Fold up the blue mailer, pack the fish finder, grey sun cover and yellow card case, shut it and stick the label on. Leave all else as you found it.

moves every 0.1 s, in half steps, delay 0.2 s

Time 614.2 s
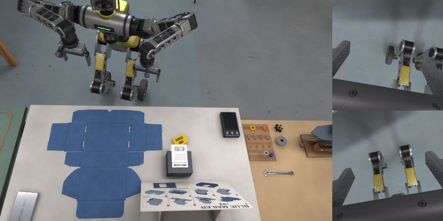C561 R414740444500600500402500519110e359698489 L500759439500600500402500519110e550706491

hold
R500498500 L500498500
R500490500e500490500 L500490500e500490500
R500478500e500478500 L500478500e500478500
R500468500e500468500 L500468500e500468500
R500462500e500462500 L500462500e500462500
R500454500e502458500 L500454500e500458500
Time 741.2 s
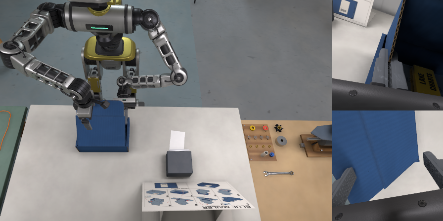C561 R443735366500600500503500400105e379677398 L477765373510519402401493489002e541737430

R497552518
R500552508
R500548498
R500544486
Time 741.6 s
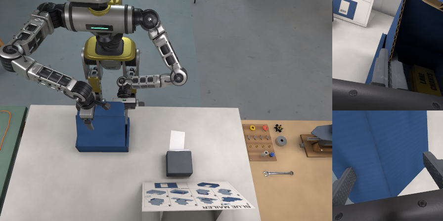C561 R443744369501600500503500400104e377682398 L477766373510518402401493489002e541737430

R501540480
R498530494502500500500
R498520514504500500465
R500510512500500500500
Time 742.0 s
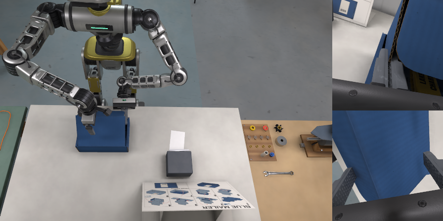C561 R443752367500600501503501400105e378687397 L477765372510519402401493489002e541737430

R500506500494500500500 L500500500
hold
hold
hold
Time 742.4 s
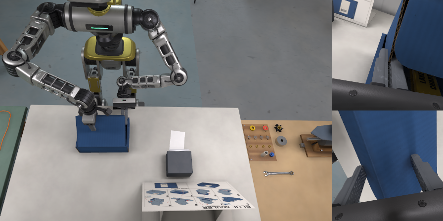C561 R443754369500600501503501400071e378688397 L477765372510519402401493488002e541737430

R500502498498500500497
hold
hold
hold
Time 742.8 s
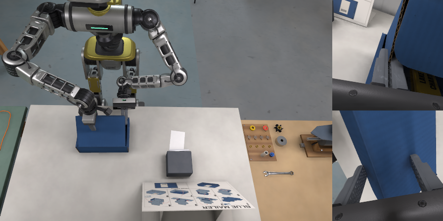C561 R443754369500600501503501400068e377688397 L477765372510519402401493488002e541737430

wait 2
L500498498502502498520
L502496500504504496500
L503490524504504496500
L510486548
L541484541e539484525
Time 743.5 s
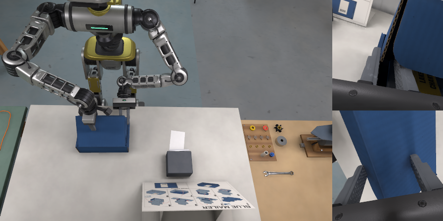C561 R443754369500600501503501400068e377688397 L477765372509521403401494490022e542736429

Re502494500 L573486518502500500500e565458534
R500510502492500502500 L584488487512500500500e573438534
R498516504482500501497 L583492463526498501500e571426532
R498518504480498499496 L578494451534498501500e557422528
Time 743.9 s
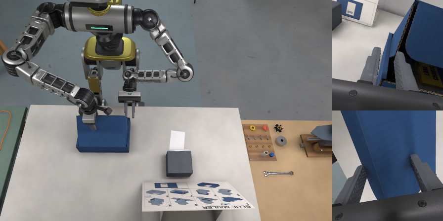C561 R443754369501600500503500400068e378687397 L485762380508522403401496491022e551732435

R500520504478498499500 L570494452532500501500e545428525
R498526506472500499500 L543496471520500503500
R498530508468500499497 L514498490
R498528506472500499500
